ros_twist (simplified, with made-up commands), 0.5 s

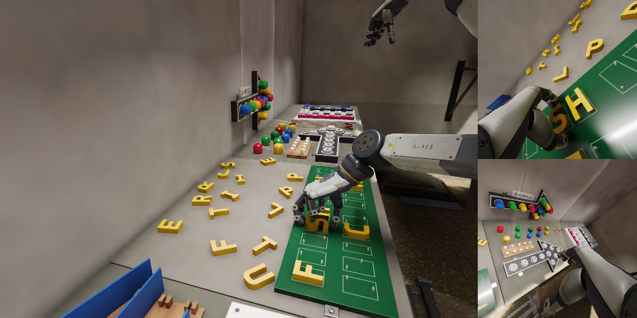R 516 58 461, 0 0 -100, 100 0 0, 96, tips 15 -12 123, 21 106 124, 4 106 125, -13 107 122, -28 104 102. L 171 457 28, -10 7 -99, -57 -82 0, 61, tips 14 -10 124, 23 -85 125, 6 -86 125, -10 -42 56, -22 -41 51. Base. Camera -345 784 413, 91 -22 -34, -25 -97 -3

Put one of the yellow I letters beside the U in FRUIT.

right_twist: {linear: {x: 0.000, y: 0.000, z: 0.000}, angular: {x: 0.00, y: 0.00, z: 0.00}}
right_gripper: {position: 0.096}
right_thumb: {thumb_x: 0.000, thumb_y: 0.000, thumb_z: 0.000}
right_index: {index_x: 0.000, index_y: 0.000, index_z: 0.000}
right_middle: {middle_x: 0.000, middle_y: 0.000, middle_z: 0.000}
right_ring: {ring_x: 0.000, ring_y: 0.000, ring_z: 0.000}
right_little: {little_x: 0.000, little_y: 0.000, little_z: 0.000}
left_twist: {linear: {x: 0.081, y: 0.061, z: 0.065}, angular: {x: -0.03, y: -0.04, z: -0.10}}
left_gripper: {position: 0.066}
left_thumb: {thumb_x: 0.002, thumb_y: 0.008, thumb_z: 0.000}
left_index: {index_x: 0.002, index_y: -0.002, index_z: 0.000}
left_middle: {middle_x: 0.000, middle_y: -0.004, middle_z: 0.000}
left_ring: {ring_x: 0.000, ring_y: 0.003, ring_z: 0.015}
left_little: {little_x: 0.001, little_y: 0.004, little_z: 0.014}
cmd_vel: {linear: {x: 0.000, y: 0.000}, angular: {z: 0.000}}
